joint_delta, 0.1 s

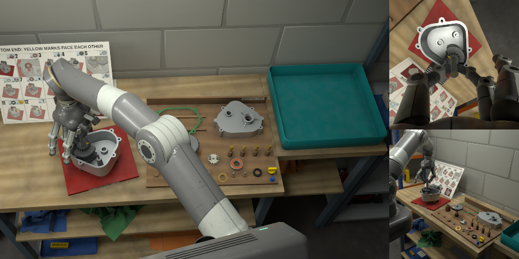R joints -25 60 15 50 -38 88 -123, 670 389 190, -6 0 -100, -70 71 4, 12, tips 0 -20 175, 30 95 176, 0 15 178, -30 95 176. Torso joints 866. Base. Camera -160 240 1441, 52 -15 -84, -21 -98 4

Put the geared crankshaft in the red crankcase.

R500502500499500500500488t500522490i500500500m500465480r500500500
